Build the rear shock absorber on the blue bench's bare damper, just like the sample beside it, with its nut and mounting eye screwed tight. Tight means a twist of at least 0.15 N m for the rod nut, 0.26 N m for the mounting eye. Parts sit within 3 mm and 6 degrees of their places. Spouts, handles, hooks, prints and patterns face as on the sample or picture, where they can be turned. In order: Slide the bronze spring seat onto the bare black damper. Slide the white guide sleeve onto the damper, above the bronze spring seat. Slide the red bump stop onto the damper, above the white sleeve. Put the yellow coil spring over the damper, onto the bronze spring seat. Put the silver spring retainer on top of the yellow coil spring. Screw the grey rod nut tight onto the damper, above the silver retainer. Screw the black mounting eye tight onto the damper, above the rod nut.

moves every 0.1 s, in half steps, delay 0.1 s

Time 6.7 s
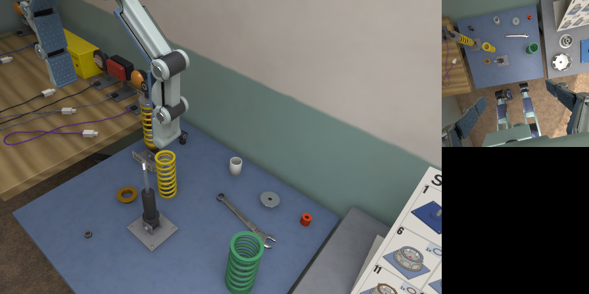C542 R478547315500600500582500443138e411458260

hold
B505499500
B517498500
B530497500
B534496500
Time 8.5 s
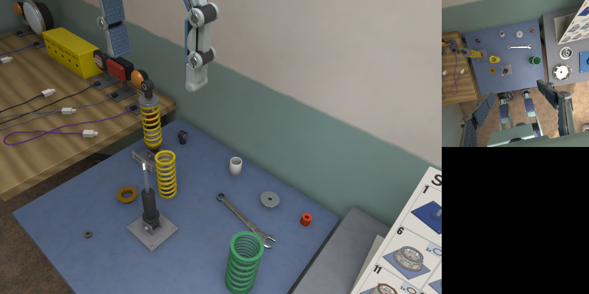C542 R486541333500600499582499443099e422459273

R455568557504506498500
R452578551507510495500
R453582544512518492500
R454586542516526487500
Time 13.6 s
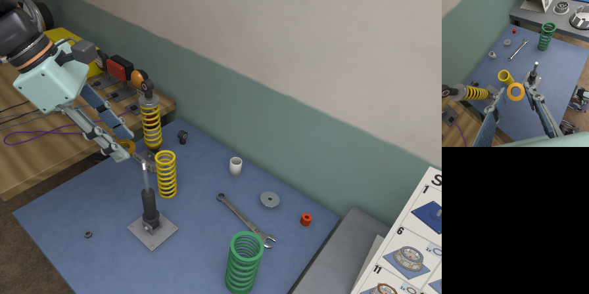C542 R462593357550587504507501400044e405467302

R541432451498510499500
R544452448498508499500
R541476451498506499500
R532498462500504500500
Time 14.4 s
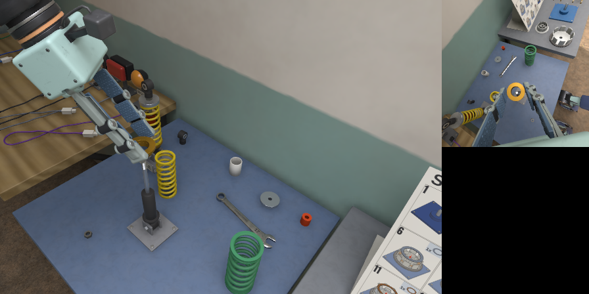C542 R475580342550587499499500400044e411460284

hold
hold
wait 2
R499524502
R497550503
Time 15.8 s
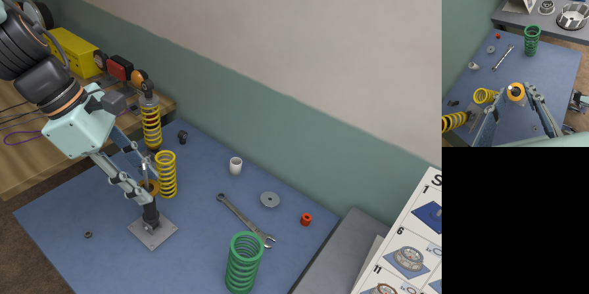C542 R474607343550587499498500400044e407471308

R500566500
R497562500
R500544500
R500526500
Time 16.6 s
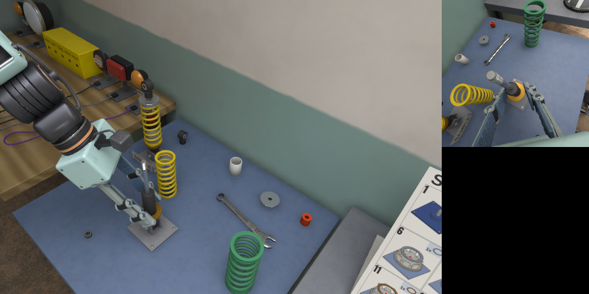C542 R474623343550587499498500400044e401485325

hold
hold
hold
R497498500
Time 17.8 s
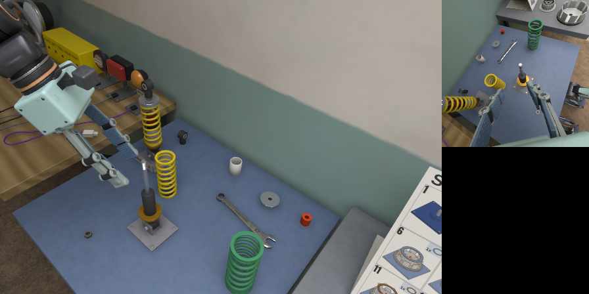C542 R463599351550587500499500400060e405469305

R534440565501496506500
R553456568501492511500
R568478565500490513500
R578496563498488514500
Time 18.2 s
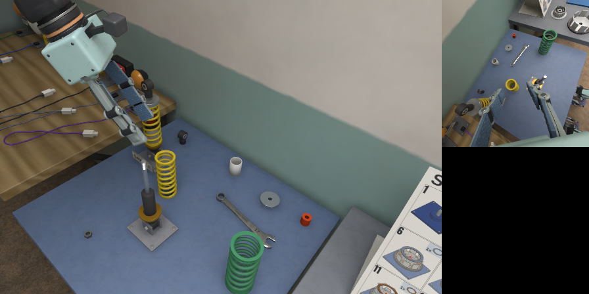C542 R472587365545589501502500400060e412467302

R585516558500488516500
R587532549501488514500
R586546543501488514500
R583554538500488513500
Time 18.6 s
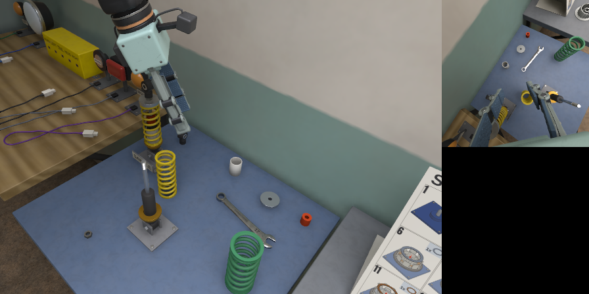C542 R490592377534594503511499401060e426475311

R580564533498488514500
R573572528498488514500
R573578522498488514500
R566576518500488513500
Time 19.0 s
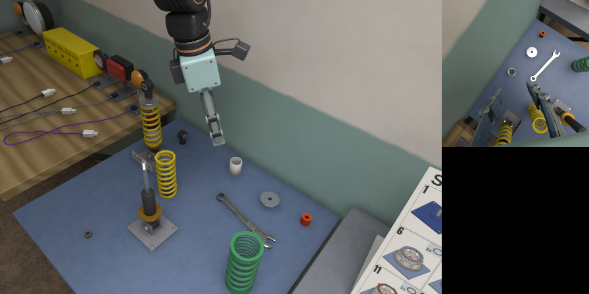C542 R507605383523597503519499402060e445489319

R551564514499490510500
R535548508499494507500
R517526504
hold
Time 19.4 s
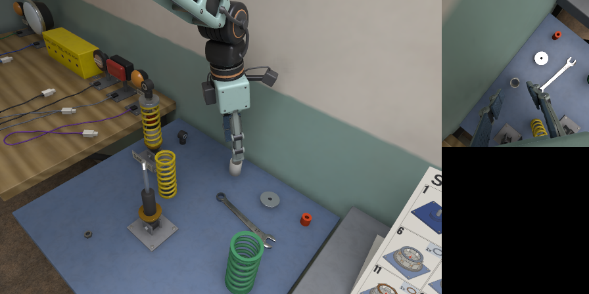C542 R517618386515599503524499403060e459505323

hold
hold
R503520503500498500490
R505538504
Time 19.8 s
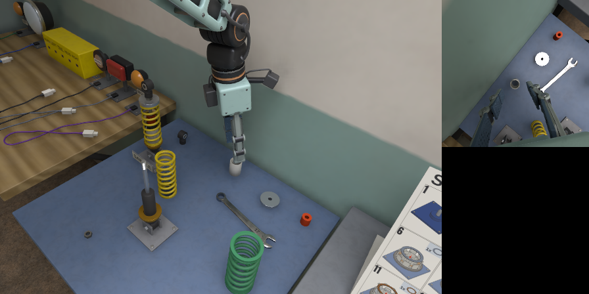C542 R517618386515599504525500403060e459506323

R506552502500500500500
R507548504
R506540502
R504526501
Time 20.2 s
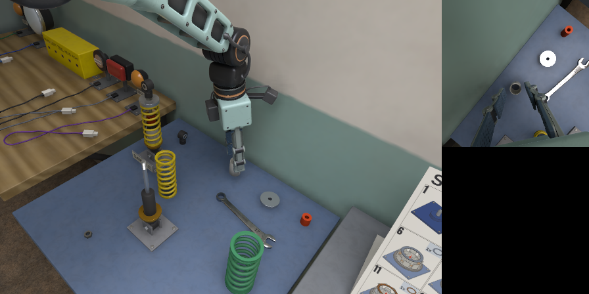C542 R518629387515599504525500403050e461513325

R503512500
hold
hold
hold
R500500500500500500477
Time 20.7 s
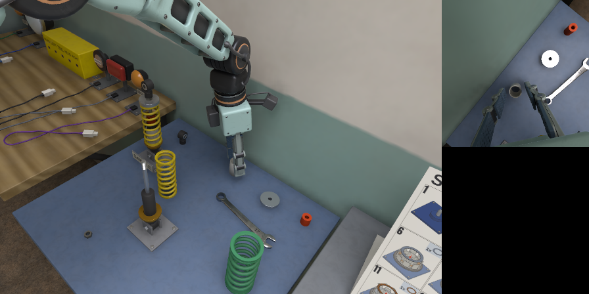C542 R519631387515599504525500403050e462515326

hold
hold
hold
hold
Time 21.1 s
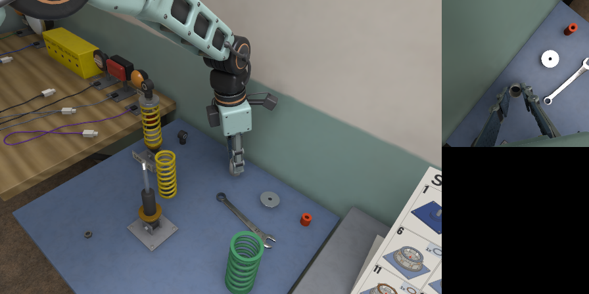C542 R519631387515599504525500403029e462515326

hold
R497488497500502500497
R492466494500504500500
R483440486500508500500
R469426472500510500500
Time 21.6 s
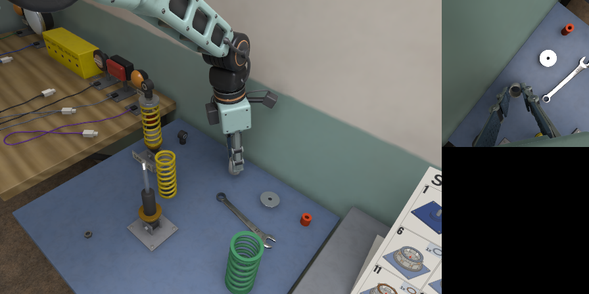C542 R518628386515599504523500403029e461512325

R461420459500512500500e468414463
R458418454500512500500
R455422452499512502500
R450424450499512502500
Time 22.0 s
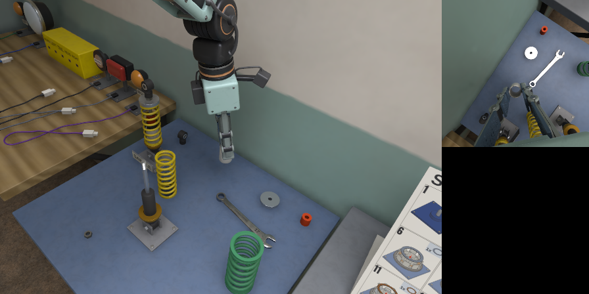C542 R511611378516599503515501401029e454495318

R449426449499514502500
R449428449499514502500
R447430448497514503500
R447430445499512502500
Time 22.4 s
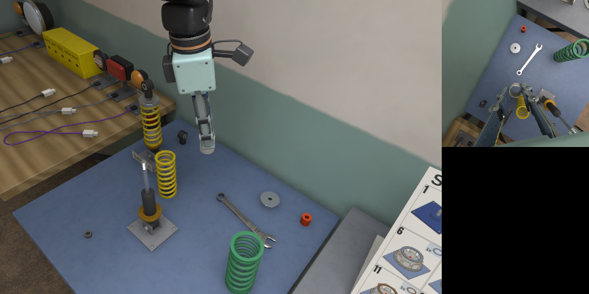C542 R500595368516599502506501400029e443479308

R444434443497512500500
R441440440497512500500
R441450440499512502500
R442462438499512502500
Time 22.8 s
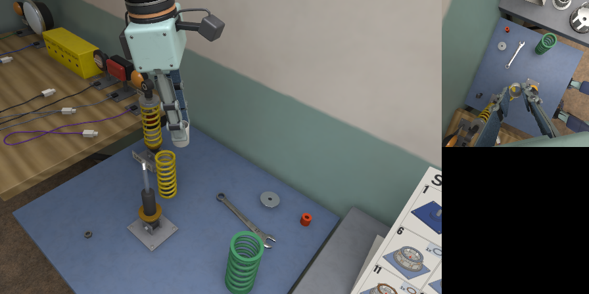C542 R488581356516599500497501400029e431467295

R448480446497510503500
R461500459497508503500
R476508475499506502500
R488506490
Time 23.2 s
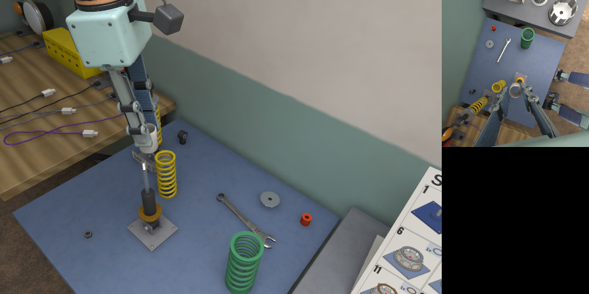C542 R477576344515599499490501401029e423461283

hold
hold
hold
hold
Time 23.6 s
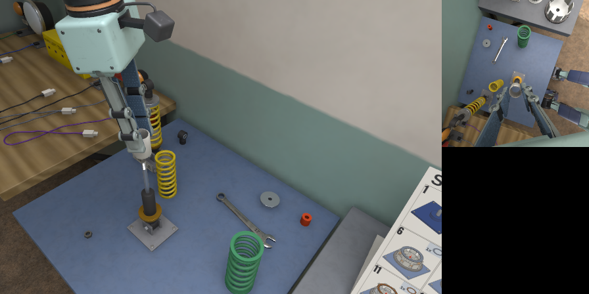C542 R475577343515599499489500401029e422461283

hold
hold
R498524499
R498552499
R499572502
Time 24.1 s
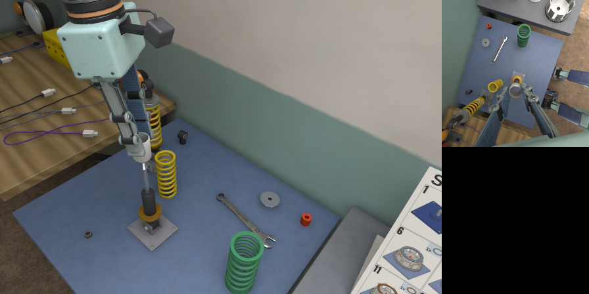C542 R475581343515599498488500401029e423461284

R500580500
R500576500
R498566499
R500554500
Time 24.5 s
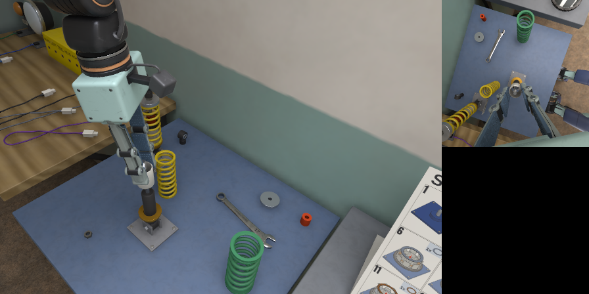C542 R475597343515599498489500401029e428465292

R500550500
R500558500500500500500
R498564499
R500550500
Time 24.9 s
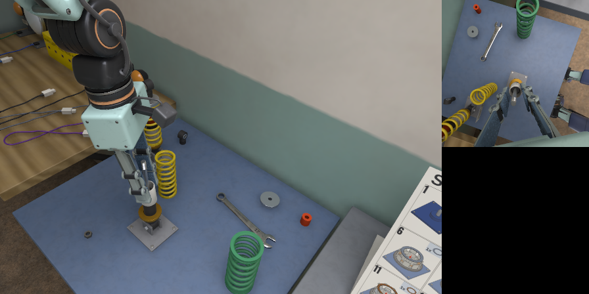C542 R475609343515599498488500401029e431470300

R500532500
hold
R500504500
hold
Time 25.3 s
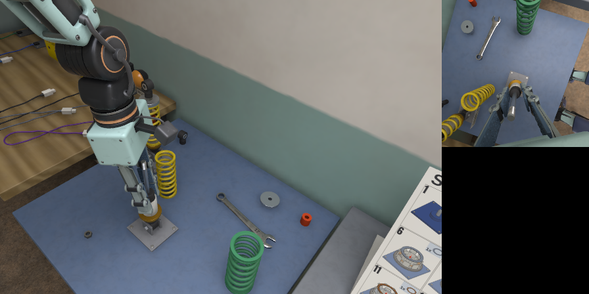C542 R475615343515599498489500401029e434473305

hold
R500498500500500500517
hold
hold
hold
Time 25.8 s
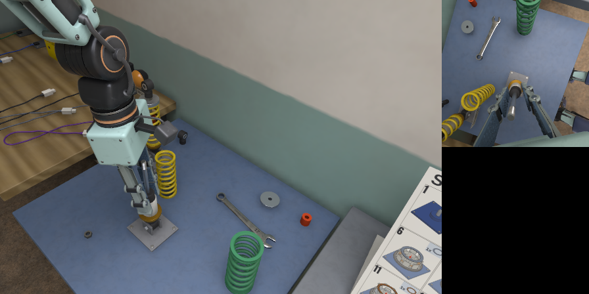C542 R475615343515599498489500401038e434473305

hold
hold
R497486500
R492460501
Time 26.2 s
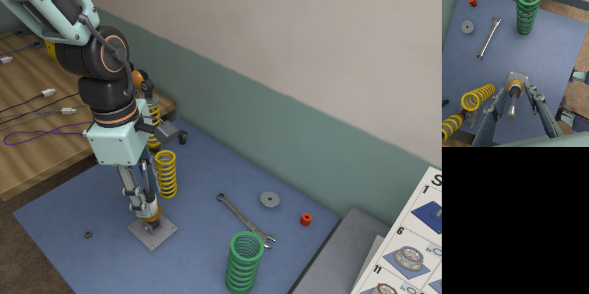C542 R475615343515599498489500401046e434473305

R492432501
R496414499
R506408499
R518414500
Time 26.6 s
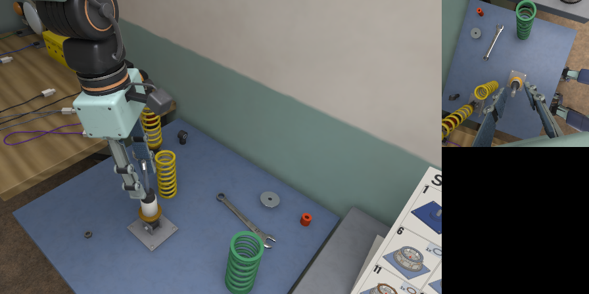C542 R474599343515599499489500401046e429467296

R539430504
R559446505
R576466506
R589484509498502499500
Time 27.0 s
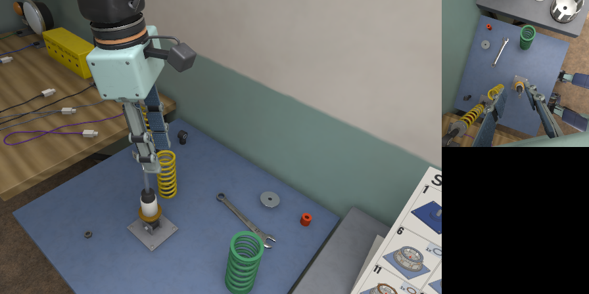C542 R483585344515599499489500401046e427464289

R596504510
R600518511e565534531
R602528509500500500500e571540531
R599536510
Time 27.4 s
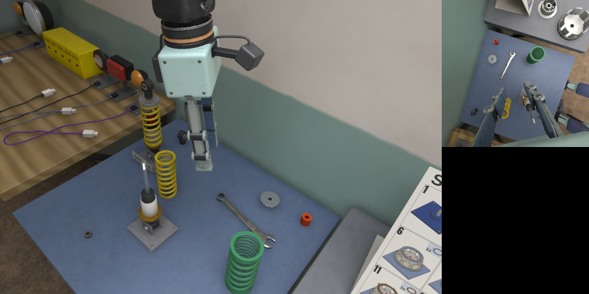C542 R504586346515599497488499401046e438469295

R595542511501500498500
R592546512
R592552512
R589556512
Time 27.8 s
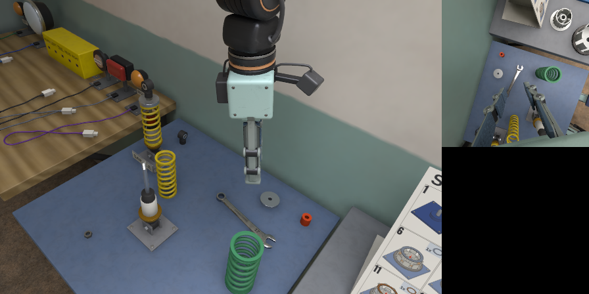C542 R525596348514599497487499401046e453481302

R585560511
R582562511
R579568511501502498500
R572574511
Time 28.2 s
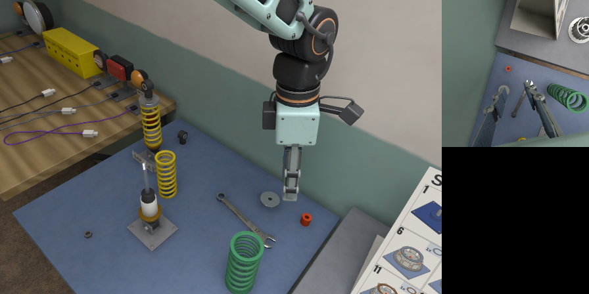C542 R543609350514599497487499401046e467497307

R559570508
R540558508
R522538505
R507516504
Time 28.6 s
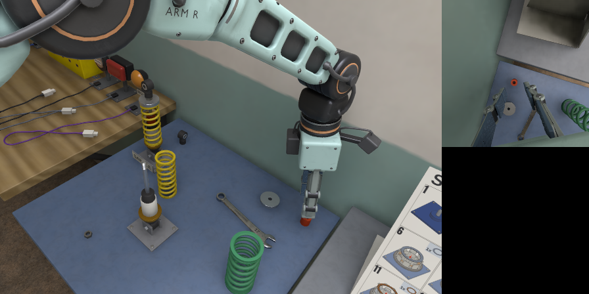C542 R554622352514599497486499401046e477515310

R502502501
hold
hold
R503516500
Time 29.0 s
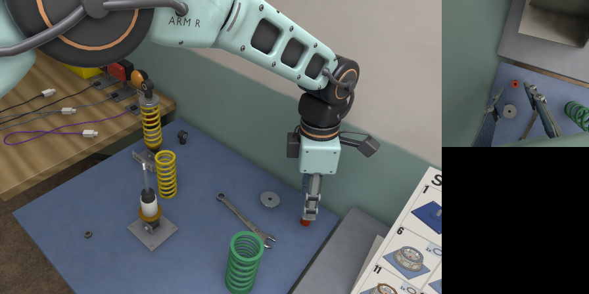C542 R555624352515599498487500401046e478517310

R507534501
R508548499
R507546501
R506536499
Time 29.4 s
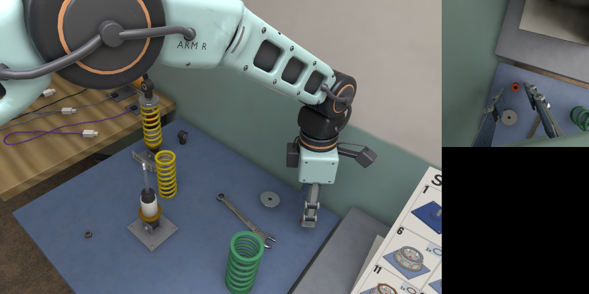C542 R556631352514599498487500401046e479522311

R504524498
R501512498
hold
hold
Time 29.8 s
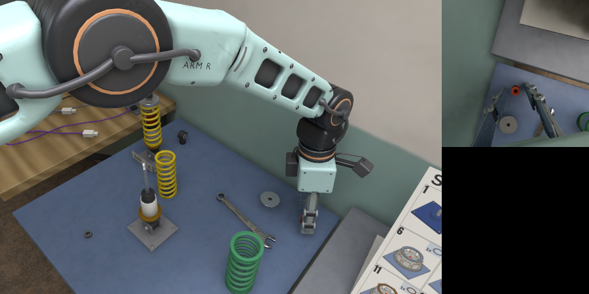C542 R557635352515599498486500401046e480526311

hold
R500500500500500500467
hold
hold
hold
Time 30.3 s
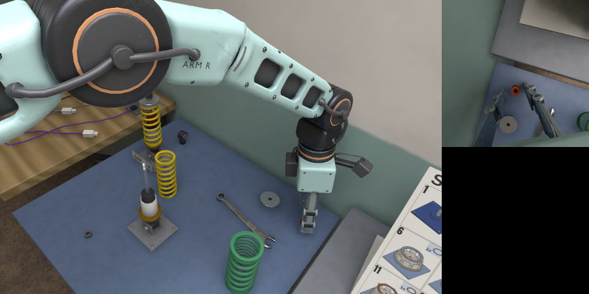C542 R556635352515599498487500401037e480526311

hold
hold
hold
R500500500500500500493
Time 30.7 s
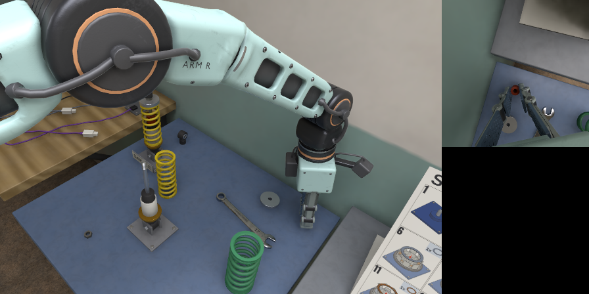C542 R556635352515599498487500401020e480526311

R497488500500500500504
R488468498
R469446497
R444434495
